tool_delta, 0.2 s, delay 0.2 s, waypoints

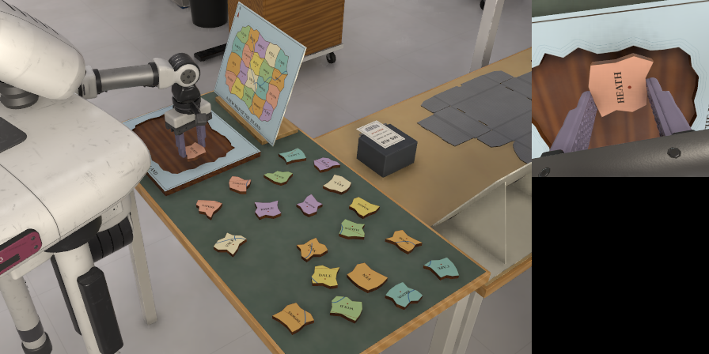R -195 918 1279, 1 100 0, -74 1 -67, 51. Base. Camera 973, 0 62 78, 100 1 0

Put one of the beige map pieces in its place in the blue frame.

R500500508500500500490 B500500500
